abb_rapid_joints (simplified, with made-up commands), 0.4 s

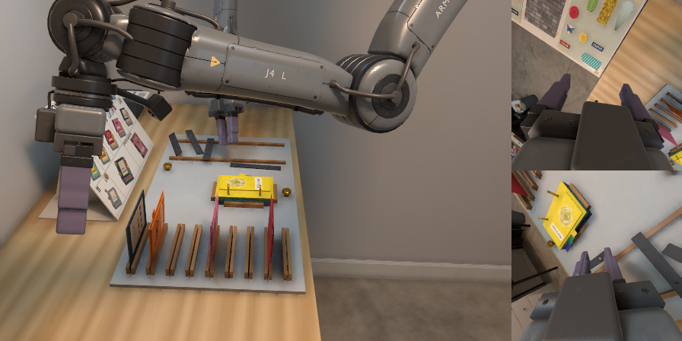R joints 29 73 -111 91 4 17 72, 169 -375 908, 13 55 -83, 48 -76 -43, 29. L joints 33 9 -11 79 -28 -99 24, 635 266 1177, 25 28 -93, -12 -94 -31, 94. Torso joints 786. Base. Camera 657 779 1496, -39 -78 -48, -90 43 4
T_ROB_R: MoveAbsJ [28.6,72.9,-111.0,90.5,4.1,16.6,71.8], v10, fine, tool0;
T_ROB_R: g_MoveTo 28.7;
T_ROB_L: MoveAbsJ [33.0,8.9,-10.9,79.5,-27.7,-99.0,24.0], v10, fine, tool0;
T_ROB_L: g_MoveTo 94.0;
Set_torso [785.8];
Set_base [0.0,0.0,0.0];

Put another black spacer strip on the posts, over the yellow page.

T_ROB_R: MoveAbsJ [40.3,72.8,-112.8,94.8,-17.4,-9.2,47.6], v200, fine, tool0;
T_ROB_L: MoveAbsJ [33.0,8.9,-10.8,79.5,-27.7,-99.0,23.9], v10, fine, tool0;
Set_base [0.0,0.2,0.0];
